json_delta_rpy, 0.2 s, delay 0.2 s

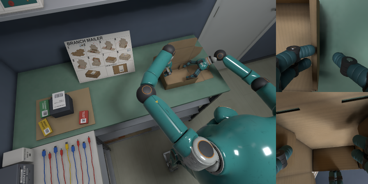R 553 -55 49, 11 75 -66, -99 17 2, 87, tips 0 -52 146, 12 52 147, -12 51 147. L 551 147 94, 1 -2 -100, 6 100 -2, 27, tips 0 24 145, 12 -18 144, -12 -23 146. Base. Camera 41 486 959, 44 -14 -89, -28 -96 1

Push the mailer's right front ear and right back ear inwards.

{"right": {"position": {"x": -6.2, "y": -30.0, "z": 1.2}, "rotation": {"roll": -2.1, "pitch": 0.2, "yaw": 0.3}, "grip": 0.71, "middle": {"middle_x": 0.0, "middle_y": 0.0, "middle_z": -0.9}}, "left": {"grip": 0.27, "index": {"index_x": 0.0, "index_y": 0.2, "index_z": 0.0}}}
